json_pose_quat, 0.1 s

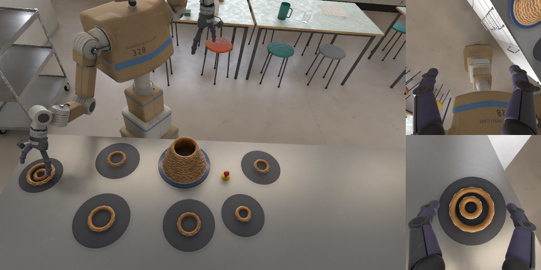R 155 -729 63, 17 -55 -82, -96 -29 0, 124, tips 0 -70 146, 0 70 147. L 399 71 412, 1 0 -100, 0 -100 0, 126, tips 0 75 146, 0 -74 147. Base. Camera 1000 -740 994, -36 53 -77, 77 63 8
{"right": {"position": [0.155, -0.729, 0.063], "rotation": [0.182, 0.765, -0.567, 0.243], "gripper": 0.124, "thumb": [0.000, -0.070, 0.146], "index": [0.000, 0.070, 0.147]}, "left": {"position": [0.399, 0.071, 0.412], "rotation": [0.002, 1.000, 0.000, 0.005], "gripper": 0.126, "thumb": [0.000, 0.075, 0.146], "index": [0.000, -0.074, 0.147]}, "base": [0.000, 0.000, 0.000]}

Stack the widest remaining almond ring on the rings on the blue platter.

{"right": {"position": [0.155, -0.728, 0.055], "rotation": [0.182, 0.766, -0.567, 0.243], "gripper": 0.123, "index": [0.000, 0.070, 0.146]}}
